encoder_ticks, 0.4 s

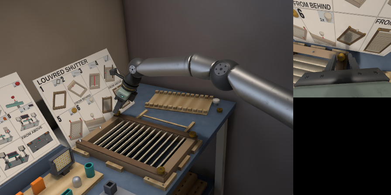R joints 24 74 45 36 -35 51 -18, 858 -120 872, 48 13 -87, 26 -97 0, 38. Torso joints 474. Base. Camera 116 687 1459, 52 -72 -45, -83 -55 -8
2323,2894,2565,2453,1652,2630,1840,38,474,0,0,2048

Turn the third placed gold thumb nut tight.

2324,2903,2565,2462,1652,2618,1825,38,474,0,0,2048
